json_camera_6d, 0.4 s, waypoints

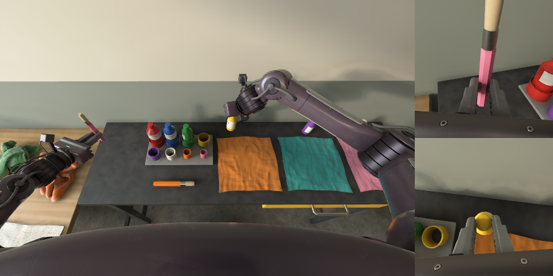R 106 -100 724, -11 5 99, 98 -18 12, 22. L -421 -12 688, 32 -56 76, 94 29 -19, 15. Base. Head 0 57. Camera 1569, 0 -54 -84
{"right": {"position": [0.106, -0.100, 0.724], "rotation": [-0.182, -0.983, 0.031, 0.977, -0.178, 0.117], "gripper": 0.022}, "left": {"position": [-0.421, -0.012, 0.688], "rotation": [0.116, -0.777, -0.619, 0.940, 0.288, -0.186], "gripper": 0.015}, "base": [0.000, 0.000, 0.000], "head": [0.000, 1.002]}

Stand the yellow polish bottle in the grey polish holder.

{"right": {"position": [0.005, -0.066, 0.692], "rotation": [-0.323, -0.946, 0.010, 0.928, -0.314, 0.199], "gripper": 0.016}, "left": {"position": [-0.422, -0.012, 0.688], "rotation": [0.115, -0.777, -0.619, 0.940, 0.287, -0.186], "gripper": 0.009}, "base": [0.000, 0.000, 0.000], "head": [0.001, 1.001]}
